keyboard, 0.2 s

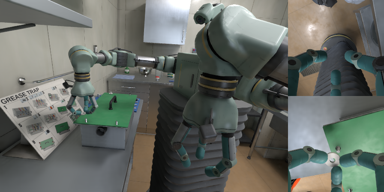R -243 294 582, 0 100 0, 74 0 67, 18, tips 0 -23 132, 11 8 132, -12 8 132. L 129 217 244, 0 100 0, -100 0 -6, 34, tips 0 25 147, 21 -13 146, -22 -13 147. Base. Camera 492, 2 32 95, 100 -7 0

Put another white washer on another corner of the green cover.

R> d1 f1 w2 x15
